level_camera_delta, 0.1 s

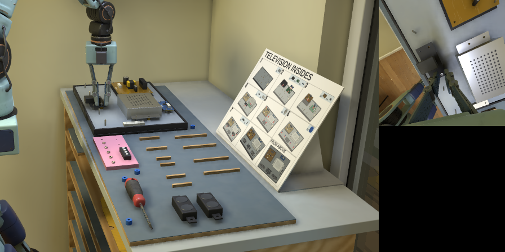R -258 574 1759, 0 100 0, 99 0 15, 17. Base. Camera 644, 1 35 94, 100 -4 0

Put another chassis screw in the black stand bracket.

R500489499 B500500500
